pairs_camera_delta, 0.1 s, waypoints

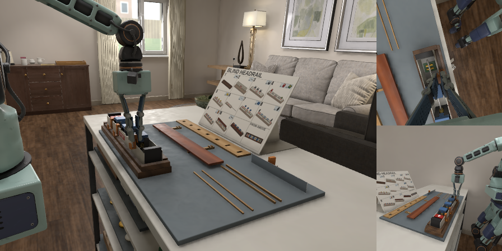R -156 25 821, 2 98 21, -88 11 -46, 9. Base. Camera 371, 2 -96 -28

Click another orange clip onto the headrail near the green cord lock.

position x=-1 y=+15 z=+5 rotation rx=+0.3 ry=+0.2 rz=-0.6 grip=-9 | base forward=+0 left=+0 turn_left=+0.0
